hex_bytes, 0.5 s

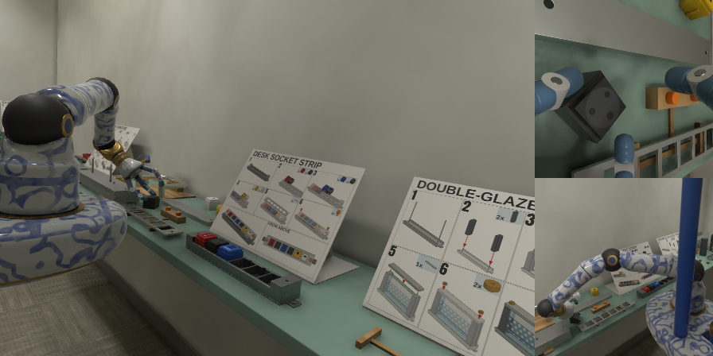R -398 274 1231, 77 64 -6, 25 -38 -89, 69, tips 0 -43 146, 37 22 147, -37 22 146. Base. Camera 338, 2 15 99, 99 -10 0

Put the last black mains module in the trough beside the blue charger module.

7AC7CD8797FA7FB80384580080E8007F37F3800800800800800800800
